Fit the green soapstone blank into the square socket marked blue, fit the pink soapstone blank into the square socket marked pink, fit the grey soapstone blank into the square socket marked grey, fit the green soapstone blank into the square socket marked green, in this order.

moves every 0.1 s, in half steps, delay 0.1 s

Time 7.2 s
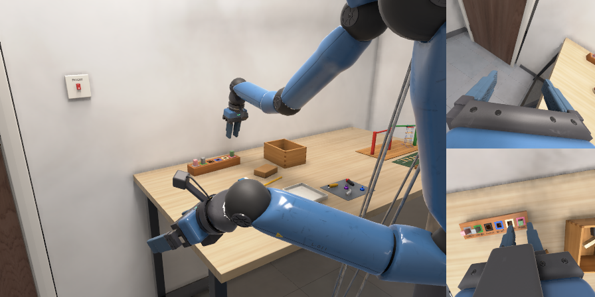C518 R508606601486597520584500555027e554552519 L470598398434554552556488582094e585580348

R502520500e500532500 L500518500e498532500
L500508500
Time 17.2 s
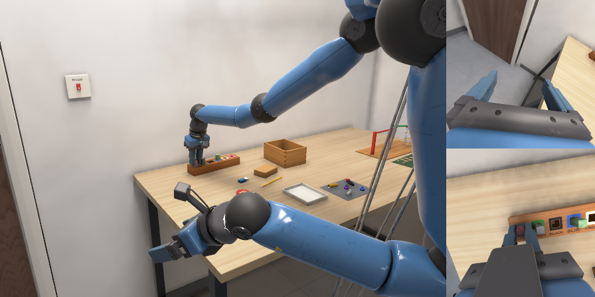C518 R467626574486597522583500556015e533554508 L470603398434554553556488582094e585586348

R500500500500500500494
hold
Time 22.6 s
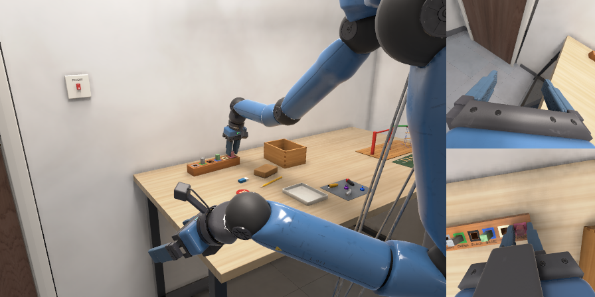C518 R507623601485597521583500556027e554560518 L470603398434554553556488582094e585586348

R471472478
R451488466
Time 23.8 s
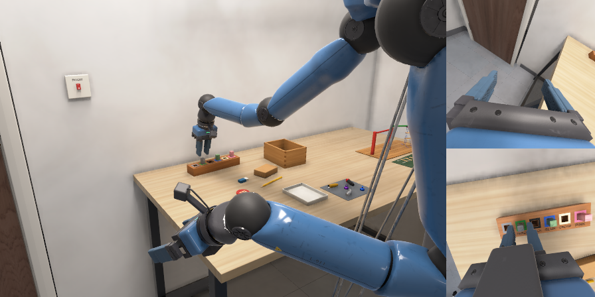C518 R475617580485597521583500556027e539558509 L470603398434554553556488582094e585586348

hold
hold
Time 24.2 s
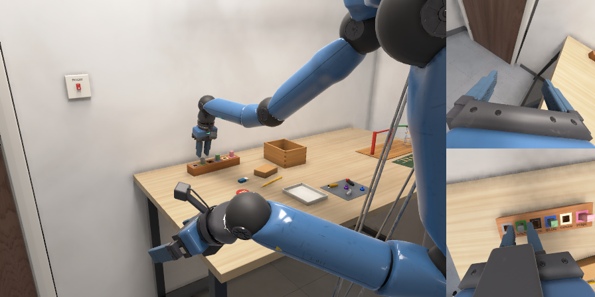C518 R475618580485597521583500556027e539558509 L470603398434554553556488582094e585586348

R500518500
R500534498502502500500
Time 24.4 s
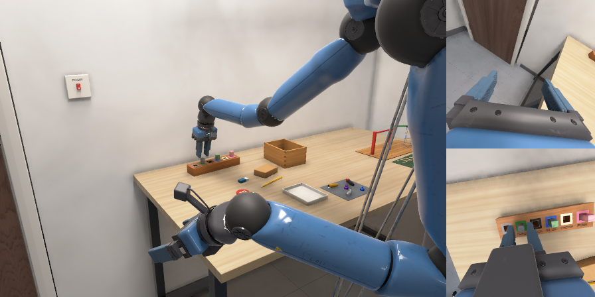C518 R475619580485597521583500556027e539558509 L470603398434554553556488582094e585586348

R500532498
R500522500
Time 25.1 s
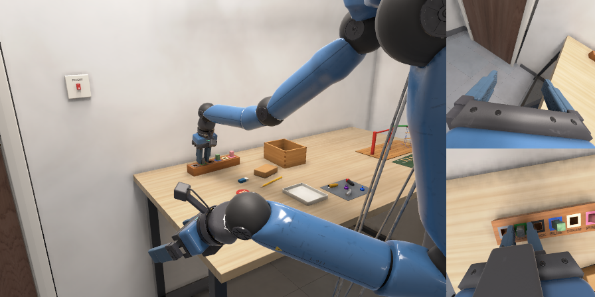C518 R475625579486596522583500555027e538558509 L470603398434554553556488582094e585586348

hold
hold
hold
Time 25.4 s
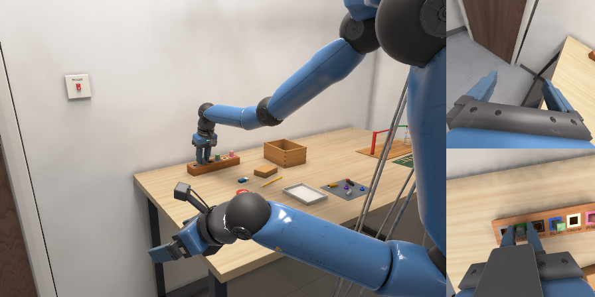C518 R475625579486596522583500555026e538558509 L470603398434554553556488582094e585586348

hold
R502500500500500500494
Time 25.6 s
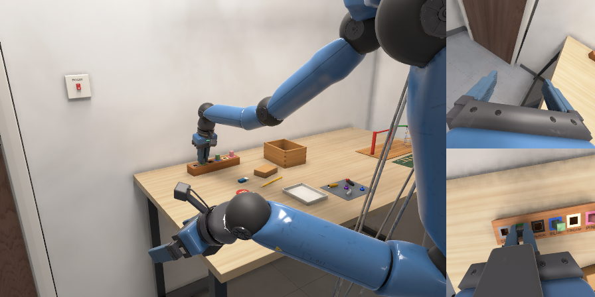C518 R475625579486596522583500555014e538558509 L470603398434554553556488582094e585586348

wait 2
R500498500
R500488500
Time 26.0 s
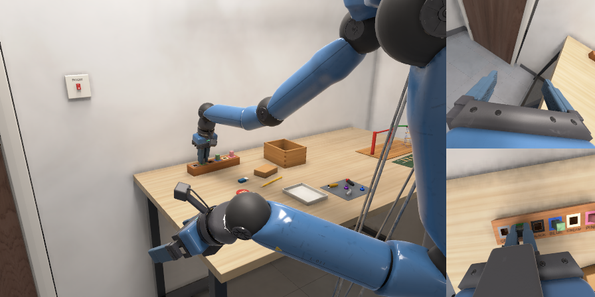C518 R475625579485596522583500555014e538558509 L470603398434554553556488582094e585586348

R500474500
R500462500
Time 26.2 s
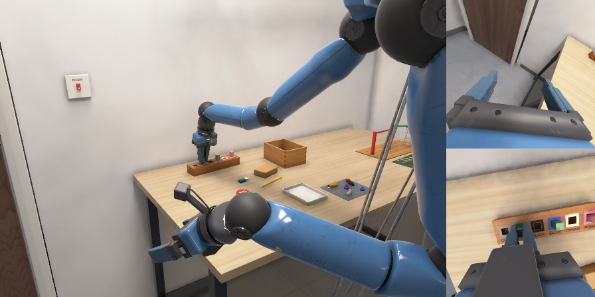C518 R475624580485596522583500555014e538558509 L470603398434554553556488582094e585586348

R498456498
R484462488506500499500
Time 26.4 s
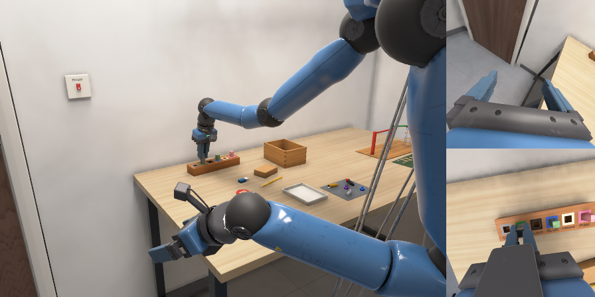C518 R475619579485596522583500555014e539558509 L470603398434554553556488582094e585586348

R471476478514500498500
R464494473516500496500
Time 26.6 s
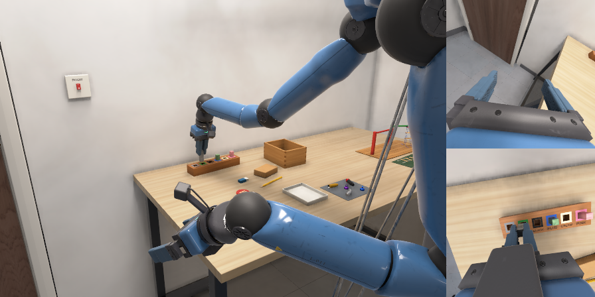C518 R473616578486596525583498555014e538559507 L470603398434554553556488582094e585586348

R466506474516500498500
R480510485
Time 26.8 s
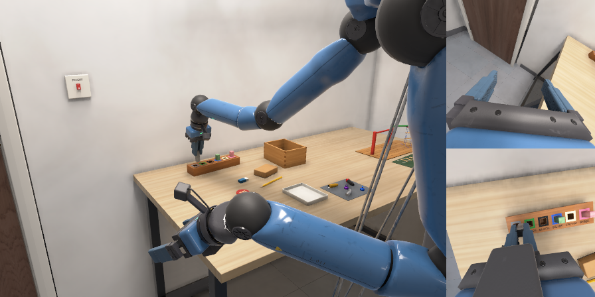C518 R469615575487594531583493555014e536560504 L470603398434554553556488582094e585586348

R493510495
R498504500500500500500
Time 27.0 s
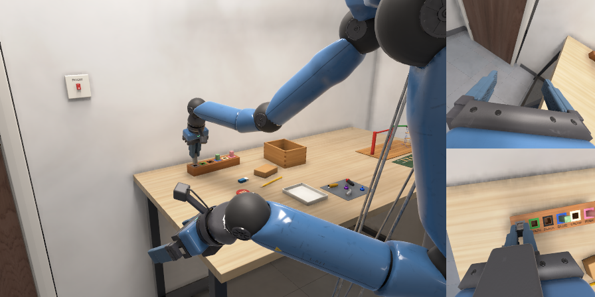C518 R467617574487593534583492555014e536561502 L470603398434554553556488582094e585586348

hold
hold
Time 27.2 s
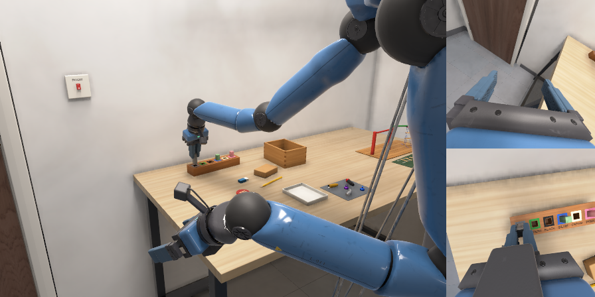C518 R467617574487593534583491555014e535561502 L470603398434554553556488582094e585586348

hold
hold
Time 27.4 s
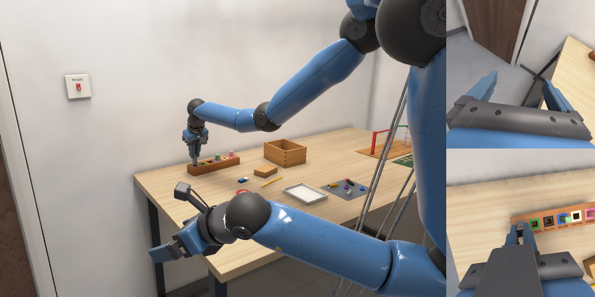C518 R467617574488593534583491555014e535561502 L470603398434554553556488582094e585586348

R502504500
R502510500
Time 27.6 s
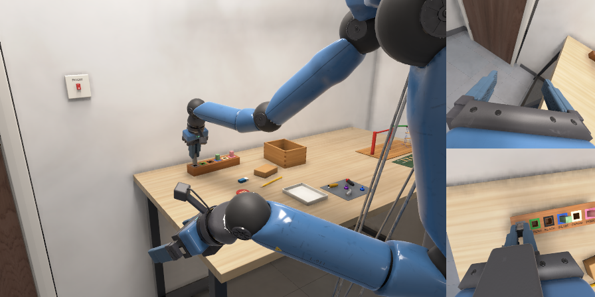C518 R467617574487593534583491555014e535561502 L470603398434554553556488582094e585586348

R502510500
R500506498
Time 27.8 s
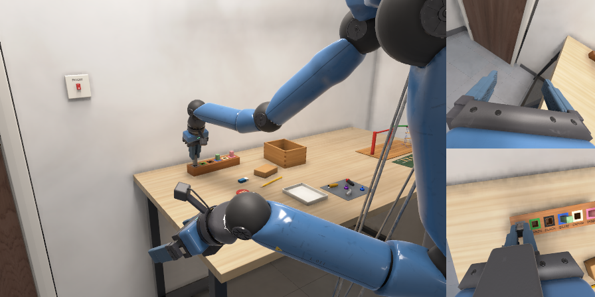C518 R467619574488593534583491555014e535561502 L470603398434554553556488582094e585586348

R499502494
R499502494
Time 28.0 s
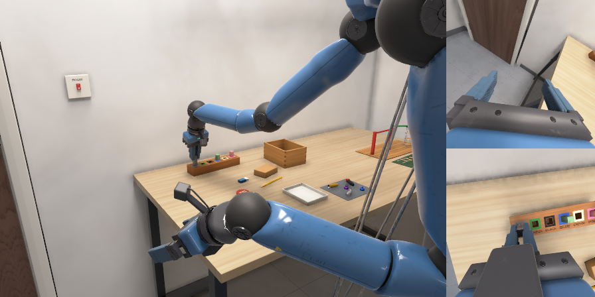C518 R467619573488593534583491555014e535561502 L470603398434554553556488582094e585586348

R500504498496500501500
R500506500494500501500
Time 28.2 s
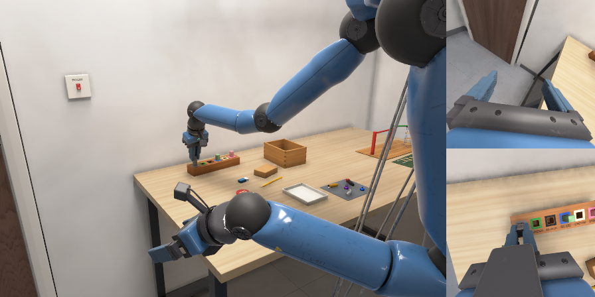C518 R467620573488593533583492555014e536561501 L470603398434554553556488582094e585586348

hold
R500502500
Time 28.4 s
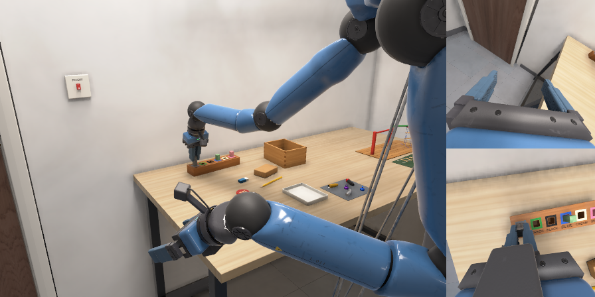C518 R467620573487594531583493555014e535560502 L470603398434554553556488582094e585586348

hold
hold
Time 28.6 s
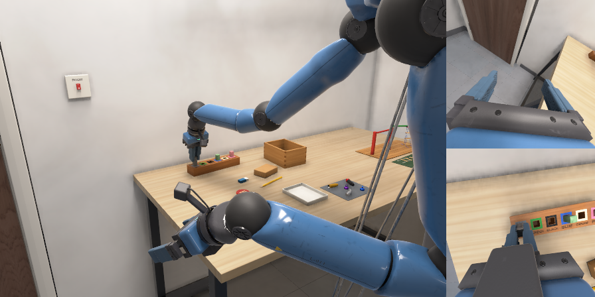C518 R467620573487594531583493555014e535560502 L470603398434554553556488582094e585586348

R500510502492500501500
R501522506484500502500
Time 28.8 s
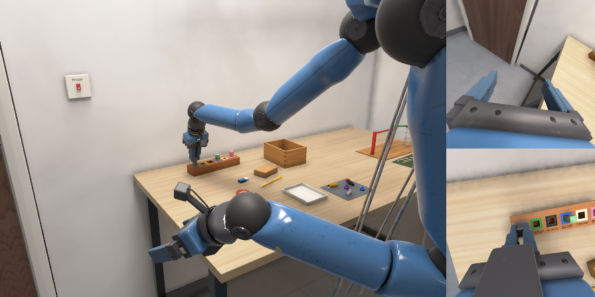C518 R467621573487594531583493555014e535560503 L470603398434554553556488582094e585586348

R503522506484500502500
R503518504490500501500
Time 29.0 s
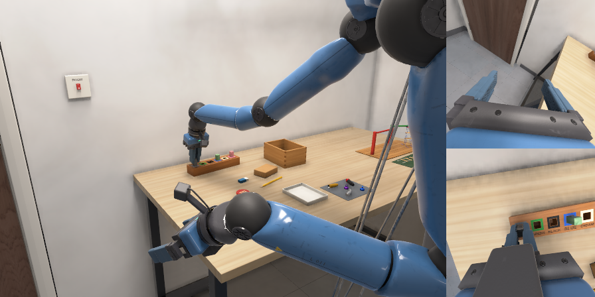C518 R467624574486596524583498555014e534557505 L470603398434554553556488582094e585586348

hold
hold
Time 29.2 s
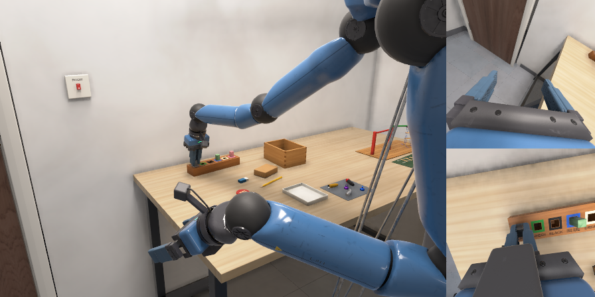C518 R467625574486597521583500555014e534555507 L470603398434554553556488582094e585586348

hold
R500500500500500500513
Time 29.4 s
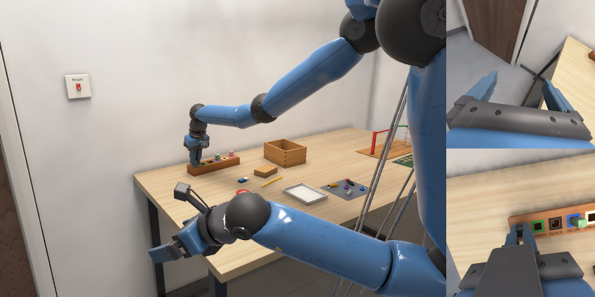C518 R467625574486597522583500555014e533555508 L470603398434554553556488582094e585586348

hold
hold
hold
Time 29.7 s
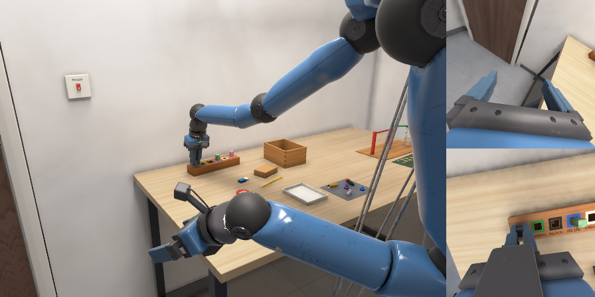C518 R467625574486597521583500555014e533554508 L470603398434554553556488582094e585586348

hold
hold
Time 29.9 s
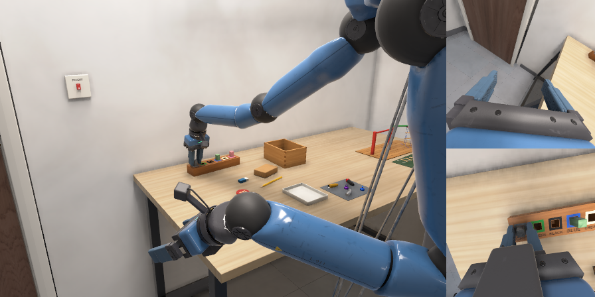C518 R467625574486597521583500555027e533554508 L470603398434554553556488582094e585586348

R500484500
R500458500
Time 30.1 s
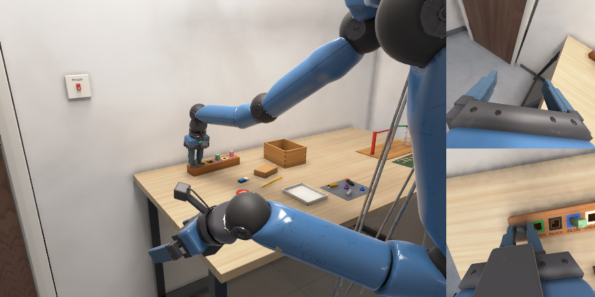C518 R467625574486597521583500555027e533554508 L470603398434554553556488582094e585586348

R509448505
R524462515
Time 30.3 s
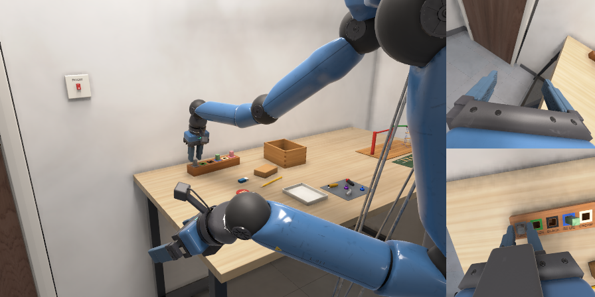C518 R467620574486597522583500555027e534555507 L470603398434554553556488582094e585586348

R542482528500500500500
R558494540
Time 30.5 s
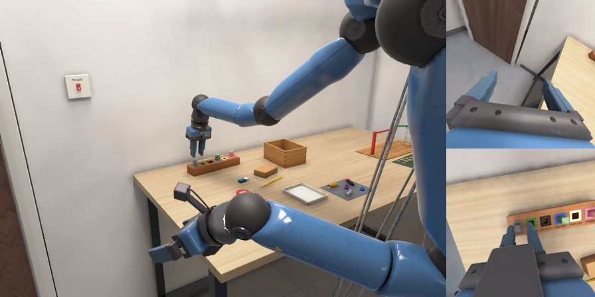C518 R471616576486597522583500555027e536557507 L470603398434554553556488582094e585586348

R569500547
R571500549
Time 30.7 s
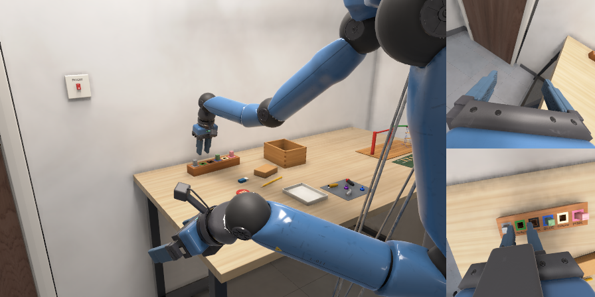C518 R478616581486597522583500555027e539559509 L470603398434554553556488582094e585586348

R563500544
R549506532
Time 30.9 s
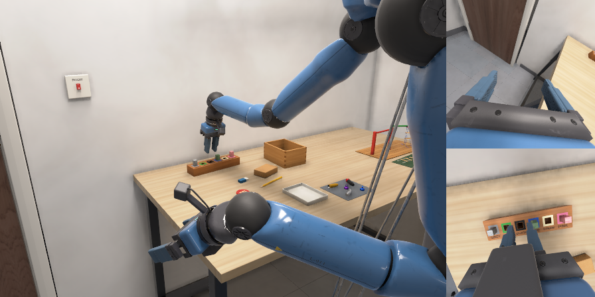C518 R485616586485597522583500555027e543560511 L470603398434554553556488582094e585586348

R531510520
R513512508
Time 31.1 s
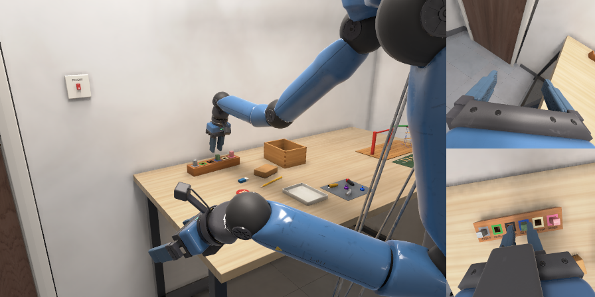C518 R490617589485597522583500555027e546560512 L470603398434554553556488582094e585586348

R502508502
hold
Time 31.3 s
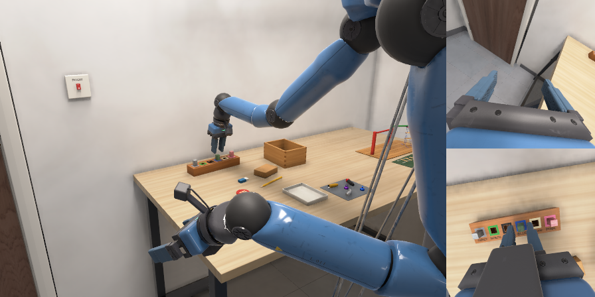C518 R491618590486597522583500555027e547561513 L470603398434554553556488582094e585586348

R500500500
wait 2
R500518500
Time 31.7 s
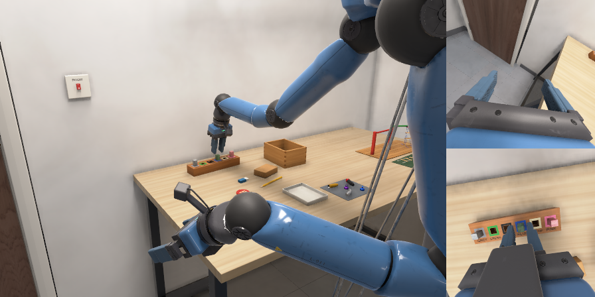C518 R491618590486597522583500555027e547561513 L470603398434554553556488582094e585586348

R498536498
R498534498
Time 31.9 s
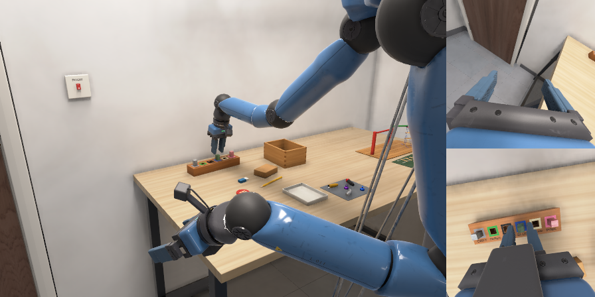C518 R491620590486597522583500555027e547560513 L470603398434554553556488582094e585586348

R500522500
R502510500
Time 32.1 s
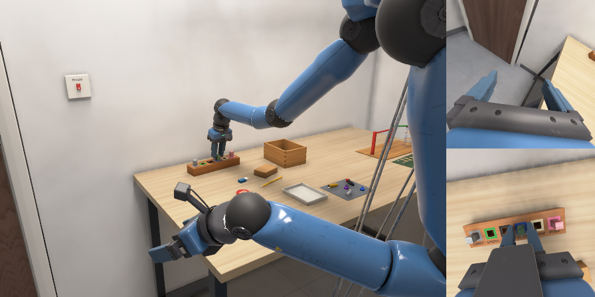C518 R491624590486597522583500555027e546560513 L470603398434554553556488582094e585586348

hold
hold
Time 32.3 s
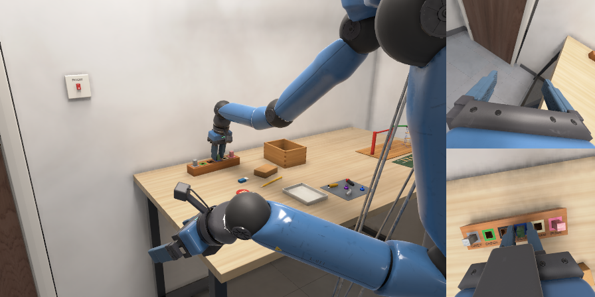C518 R491626590486597522583500555027e546560513 L470603398434554553556488582094e585586348

R500500500500500500483
hold
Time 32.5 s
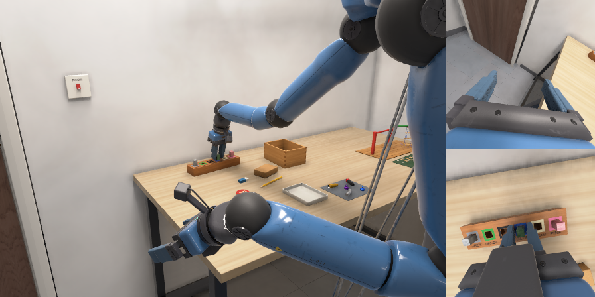C518 R491625590486597522583500555027e546560513 L470603398434554553556488582094e585586348

hold
hold
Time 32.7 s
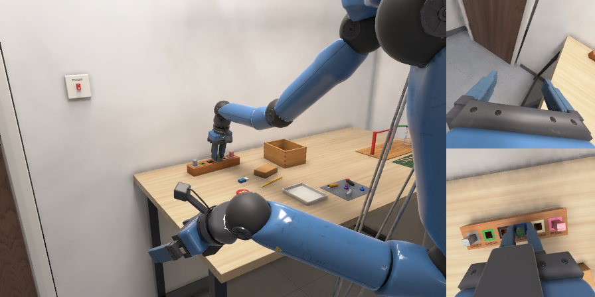C518 R491626590486597522583500555024e546560513 L470603398434554553556488582094e585586348

hold
R500498498500500500494
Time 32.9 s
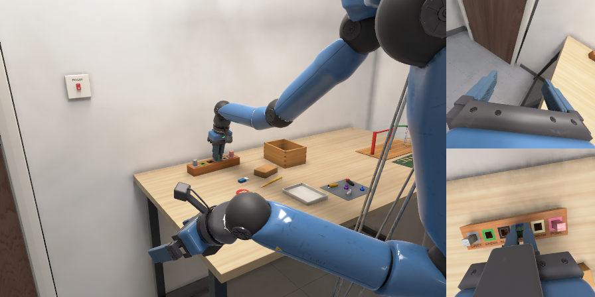C518 R491625590486597522583500555014e546560513 L470603398434554553556488582094e585586348

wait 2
R500498500
R500488500
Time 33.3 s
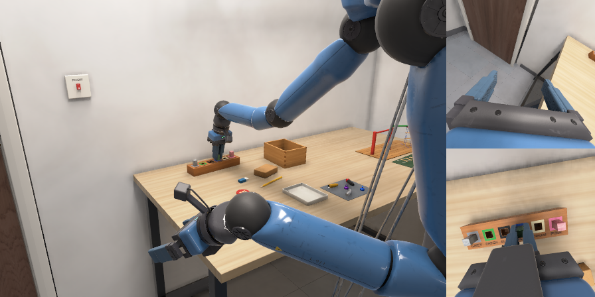C518 R491625590486597522583500555014e546560513 L470603398434554553556488582094e585586348

R502474500
R502462500
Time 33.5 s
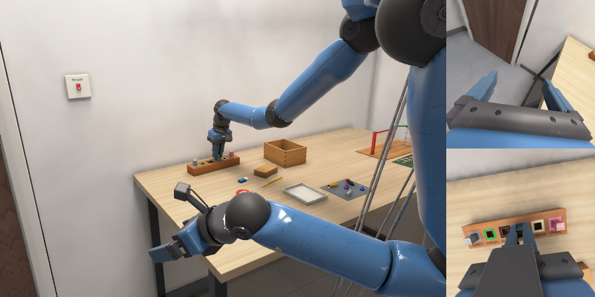C518 R491624590486597522583500555014e546560513 L470603398434554553556488582094e585586348

R498456498
R484462490502500500500
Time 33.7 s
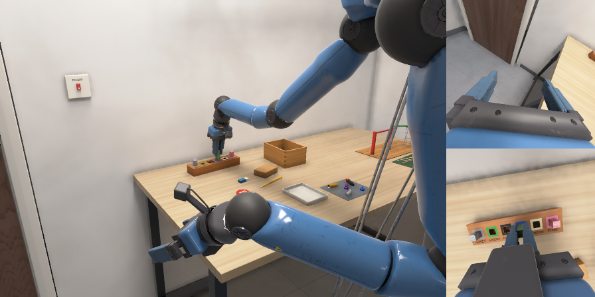C518 R491619590486597522583500555014e547561512 L470603398434554553556488582094e585586348

R469474478506500499500
R448488463512498496500
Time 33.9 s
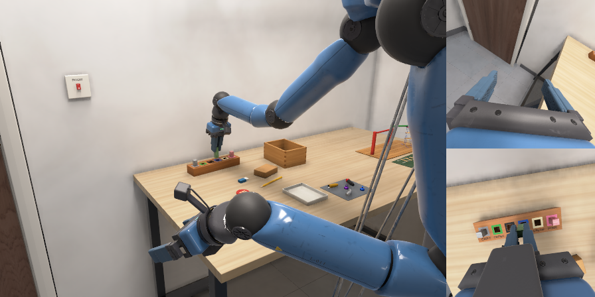C518 R489616588486596523583499555014e546561512 L470603398434554553556488582094e585586348

R437496454516498496500
R444504459512500498500
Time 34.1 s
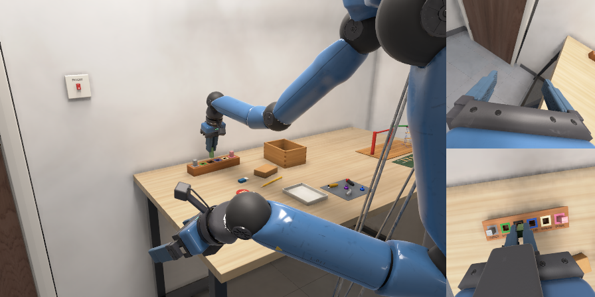C518 R482615584487595528583495556014e544562509 L470603398434554553556488582094e585586348

R460510471508500499500
R480512487
